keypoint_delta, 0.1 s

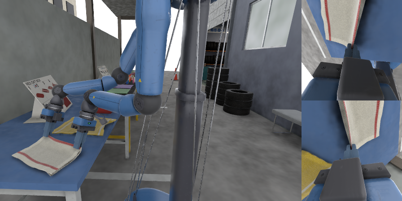R -508 386 734, -19 91 -38, -41 -42 -81, 4. L -310 386 634, -22 91 -36, 40 42 81, 6. Base. Camera 1232, 1 26 97, 100 -3 0

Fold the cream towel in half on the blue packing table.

R508510518494495488498497496 L506511519503498494500492488 B500500500
